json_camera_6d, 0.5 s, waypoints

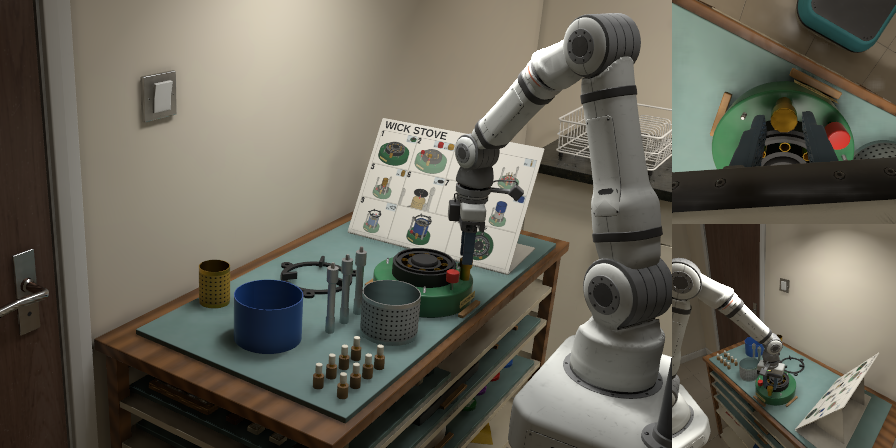R 271 63 1788, -4 93 37, -5 36 -93, 36. Base. Camera 815, 5 -93 -36
{"arm": {"position": [0.271, 0.063, 1.788], "rotation": [0.998, 0.054, -0.033, -0.050, 0.363, -0.930], "gripper": 0.036}, "base": [0.000, 0.000, 0.000]}

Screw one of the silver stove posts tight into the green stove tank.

{"arm": {"position": [0.198, 0.029, 1.746], "rotation": [0.863, -0.149, 0.482, 0.503, 0.335, -0.797], "gripper": 0.036}, "base": [0.001, 0.000, 0.000]}
